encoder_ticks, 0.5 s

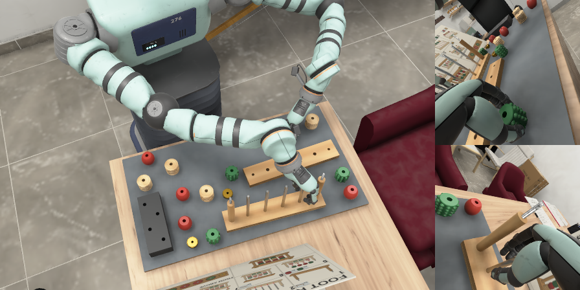R joints 97 0 -51 36 62 -75 58, 668 141 76, 0 0 -100, 95 32 0, 22, tips 13 21 105, 17 56 106, 4 56 106. L joints 34 68 -21 118 104 -75 1, 469 234 34, 0 0 -100, -48 88 0, 30, tips 13 -19 104, 17 -61 105, 3 -62 105. Torso joints 153. Camera 990 -202 1077, -47 18 -86, 43 90 -5
3148,2044,1468,2458,2749,1200,2711,22,13,21,105,17,56,106,4,56,106,2436,2820,1813,3385,3230,1199,2059,30,13,-19,104,17,-61,105,3,-62,105,153

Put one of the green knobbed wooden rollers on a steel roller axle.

3224,2068,1533,2482,2807,1078,2734,22,13,21,105,17,56,106,4,57,105,2436,2821,1814,3387,3230,1199,2059,16,14,-31,101,17,-52,103,3,-57,104,153
